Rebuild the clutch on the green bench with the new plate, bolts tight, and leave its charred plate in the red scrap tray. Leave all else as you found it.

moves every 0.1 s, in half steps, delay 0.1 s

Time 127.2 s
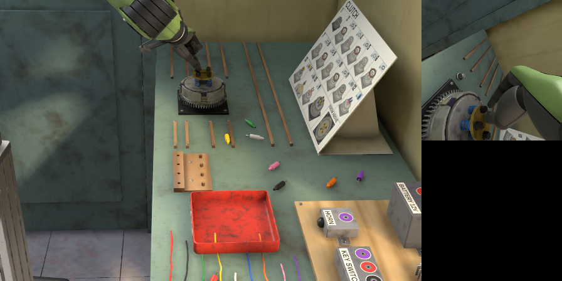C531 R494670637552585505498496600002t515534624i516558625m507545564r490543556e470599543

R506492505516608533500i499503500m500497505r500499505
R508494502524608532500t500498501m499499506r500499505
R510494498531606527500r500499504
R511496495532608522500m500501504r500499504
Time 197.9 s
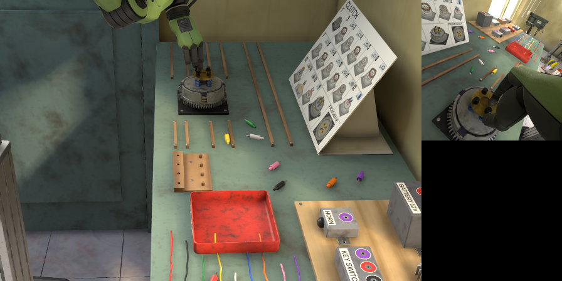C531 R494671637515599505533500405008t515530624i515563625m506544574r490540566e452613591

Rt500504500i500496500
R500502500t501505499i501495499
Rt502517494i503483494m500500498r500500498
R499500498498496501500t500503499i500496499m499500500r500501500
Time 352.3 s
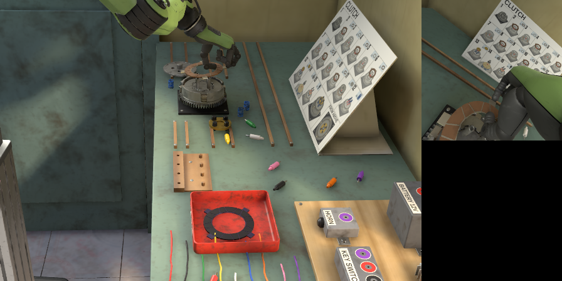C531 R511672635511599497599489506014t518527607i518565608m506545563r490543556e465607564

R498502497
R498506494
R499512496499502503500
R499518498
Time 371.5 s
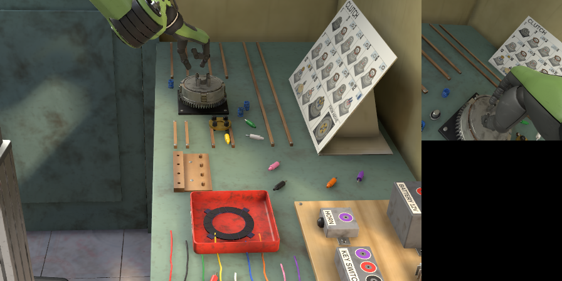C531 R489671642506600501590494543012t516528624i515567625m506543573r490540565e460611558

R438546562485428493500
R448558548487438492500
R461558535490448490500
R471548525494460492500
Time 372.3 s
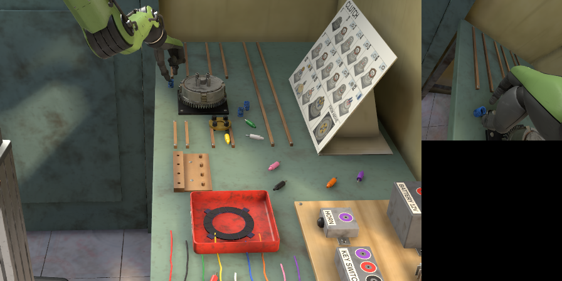C531 R474687657517598494545497589012t516528624i515567625m506543574r490540566e446621567

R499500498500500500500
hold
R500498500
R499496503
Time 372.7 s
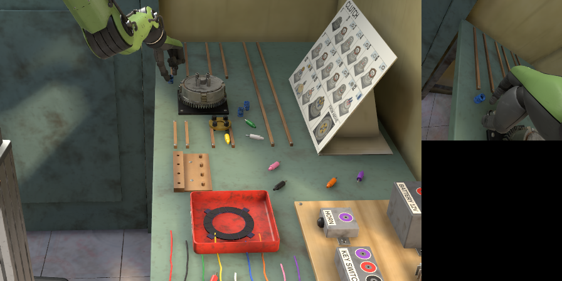C531 R474687657518598495545497589012t516528624i515567625m506543574r490540566e446621567

R500496510
R499498516500498500500
R499498523
R497500527500498500500
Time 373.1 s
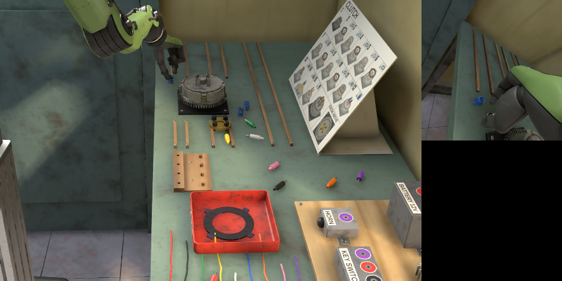C531 R474687659518598495545497589012t516528624i515567625m506543574r490540566e446621568

R497500527
R496502519
R498502511
R501502504
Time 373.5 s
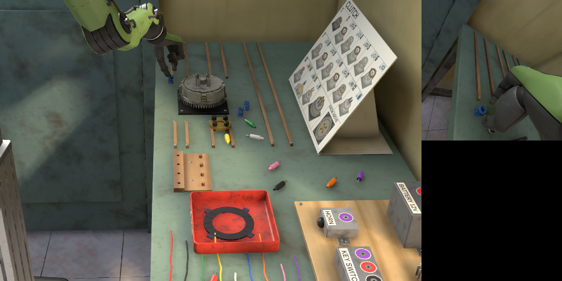C531 R473687664518598495544497590012t516528624i515567625m506543574r490540566e444621573

hold
R500500500
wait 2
R498502501500500500500
R498506501
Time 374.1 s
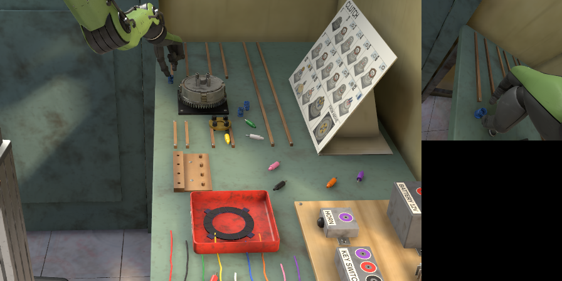C531 R473687664517598495544497590012t516528624i515567625m506543574r490540566e444621574

R500512500
R500514500500498500500
R500516500
R500518500
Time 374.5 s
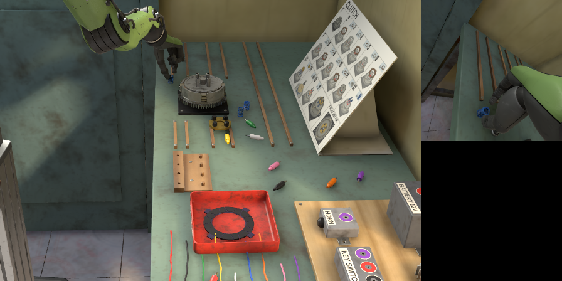C531 R473690664517598495543497590012t516528624i515567625m506543574r490540566e443622575

R500516500501500502500
R498512501
hold
hold
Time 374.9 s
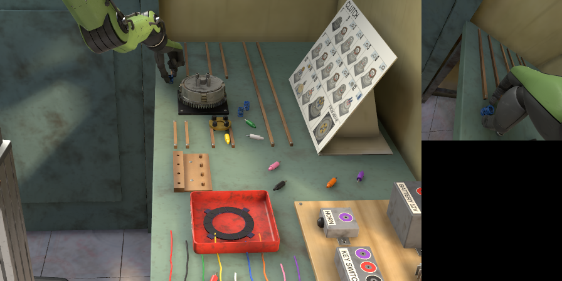C531 R473692664516599495543497590012t516528624i515567625m506543574r490540566e442622576

hold
Rt499503500i500496500
hold
Rt500503500
Rt500503500i500496500
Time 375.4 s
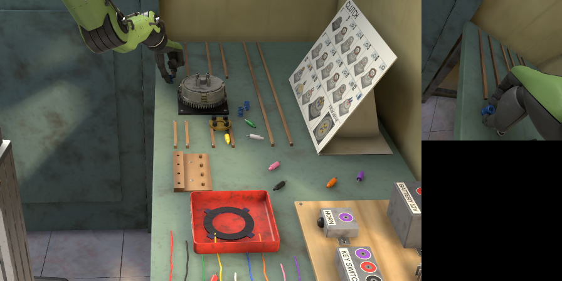C531 R473692664516599495543497590008t515530624i515563625m506543574r490540566e442622576

hold
hold
Rt501506499i501493498m500500498r500501498
Rt501510497i502489496m500500497r500500497
Rt501510497i502490497m500500497r500500497
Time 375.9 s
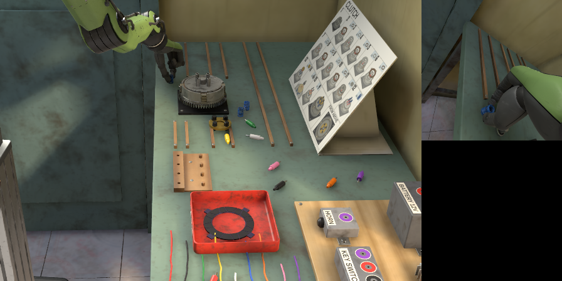C531 R473692664516599495543497590004t515533624i516560625m506543572r490541564e442622576

Rt501511497m500500497r500500497
R500496500m500500497r500500497
R500490500m500500497r500500497
R500482500499502498500i501490497m500500497r500500497
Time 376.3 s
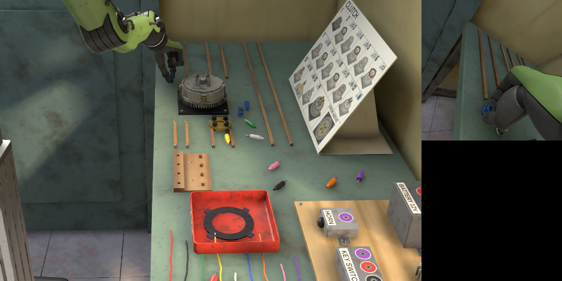C531 R473692664517599495543497590003t515534624i516560625m506544569r490540560e443622575

R499474498500504500500
R503466493500508500500t501509497m500500497r500501498
R511460485501514502500
R526450470501522502500i501491497m500500497r500501498
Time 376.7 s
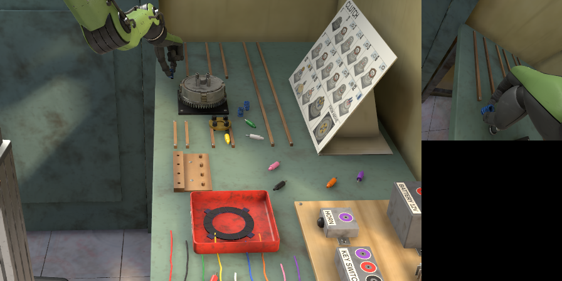C531 R474685663516599495548497588003t515533624i516560625m506544565r490541558e445621573

R536444453500530500500m500501498r500501499
R545440442499536498500r500501499
R549442434499540498500m500501499r500501499
R550450431499542496500i502490497
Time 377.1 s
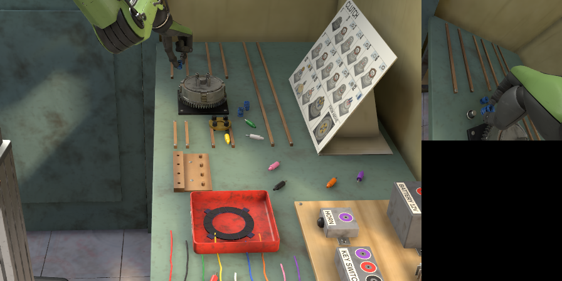C531 R482675654515599491565497576004t515533624i516560625m506545563r490542556e452617566

R551460433498540494500
R545472442498536494500t501510497
R534484454499528496500
R523496470501520497500
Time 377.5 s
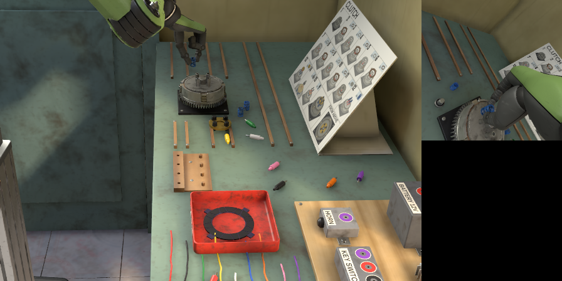C531 R492667639515598487584494554004t515533624i516560625m506545563r490543556e463609558

R511508485500512500500
R504514495499508503500
R500514500
R501508502
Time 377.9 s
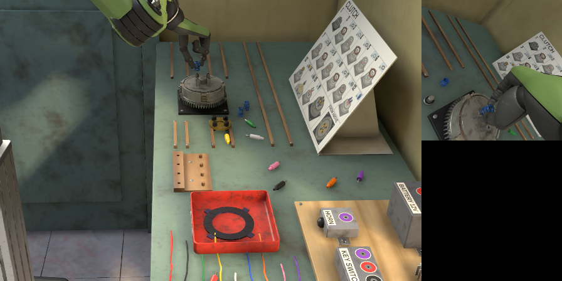C531 R493669637514598486587495548004t515533624i516560625m506545563r490543556e463609558

R500504500
hold
hold
hold
hold
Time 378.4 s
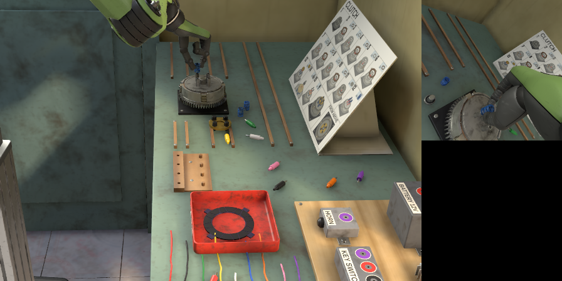C531 R494670637513598486587495548004t515533624i516560625m506545563r490543556e463609558

R500502500500502500500
R500506500
R500508500
R500508500498500501500
R500506500
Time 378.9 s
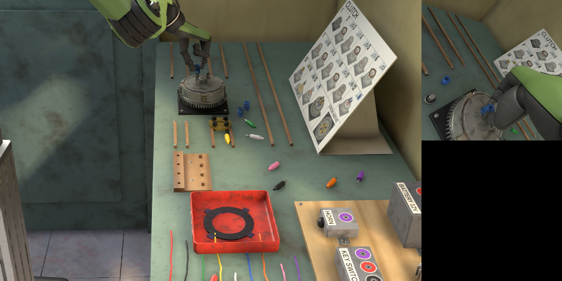C531 R494671637512598486588496548004t515533624i516560625m506545563r490543556e462610559

R498506501
R500504500
R500502500
hold
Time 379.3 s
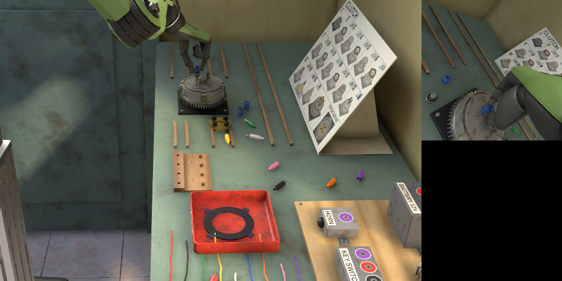C531 R494672637512598485588497548004t515533624i516560625m506545563r490543556e462610559

hold
R500504500500498500500
R500506500
R500510500500496500500t502509498i501491497
R498512501500494500500
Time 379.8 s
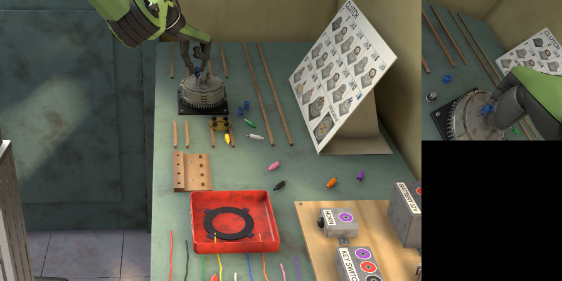C531 R494673637512598485587497548004t515533624i516560625m506545563r490543556e461610559

R500514500
R500514500500496500500
R500512500500496500500t501508498i501492498
R498508501i501493498
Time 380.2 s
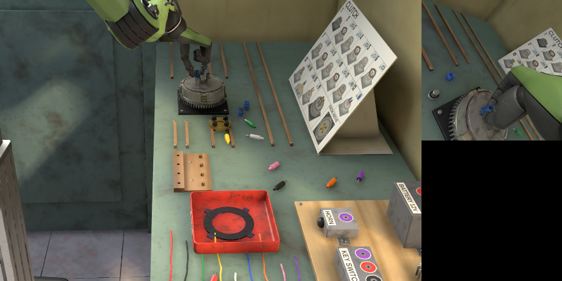C531 R494676637512598485586497551004t516533624i516560625m506545563r490543556e461611559

R498504501500498500500t501507498i501494498
Rt500506498i500495498
Rt500505498m500500501r500500501
R500500500r500500502
